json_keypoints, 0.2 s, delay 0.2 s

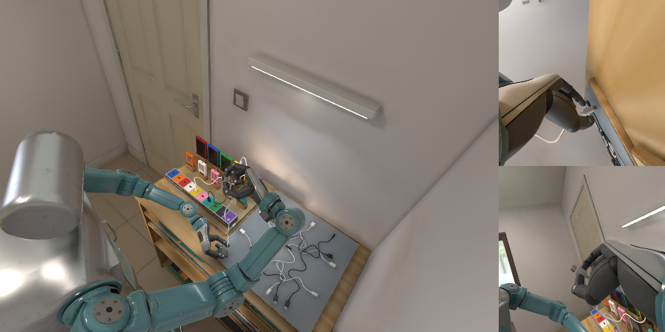R 455 -104 1278, -63 73 -27, 58 67 46, 2, tips 18 34 106, 18 58 108, 7 44 62. L 474 -114 840, 64 -64 -42, 72 70 4, 15, tips 15 -26 124, 15 -68 125, 6 -44 74. Base. Camera 163 -501 1843, 49 50 -71, 77 -63 9
{"right": {"points": [530.0, -191.6, 1310.6, 448.3, -111.3, 1273.2, 461.1, -96.6, 1283.3], "thumb": [17.9, 34.4, 105.6], "index": [18.3, 58.3, 107.7], "middle": [6.6, 44.5, 62.5]}, "left": {"points": [396.1, -37.0, 890.1, 485.9, -101.4, 840.4, 461.1, -125.6, 839.0], "thumb": [15.0, -26.1, 123.8], "index": [15.2, -67.9, 125.1], "middle": [6.4, -43.7, 74.5]}, "base": [0.0, 0.0, 0.000]}

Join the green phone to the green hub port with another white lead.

{"right": {"points": [530.0, -191.6, 1310.5, 448.8, -110.7, 1273.7, 460.5, -97.3, 1282.9], "thumb": [20.3, 53.3, 94.6], "index": [23.0, 38.7, 94.5], "middle": [6.6, 44.5, 62.4]}, "left": {"points": [398.8, -39.2, 889.8, 487.6, -104.7, 840.1, 465.2, -126.5, 838.7], "thumb": [15.0, -29.1, 123.9], "index": [15.2, -64.9, 125.1], "middle": [6.3, -43.6, 74.5]}}
